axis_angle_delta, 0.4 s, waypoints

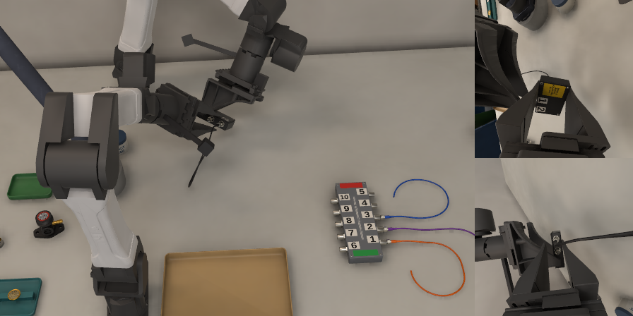R 242 25 119, 61 51 -61, -44 -42 -80, 28. L 230 89 100, -47 -40 -79, 33 75 -58, 49. Camera 226 -893 931, 4 71 -71, 99 -11 -4

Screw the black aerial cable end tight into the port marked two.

right position: 0.0 -0.9 -1.2; rotation: -0.38 -0.73 0.56 33.9
left position: 0.0 0.0 0.1; rotation: -0.63 0.75 0.20 0.9; gripper: 3.9
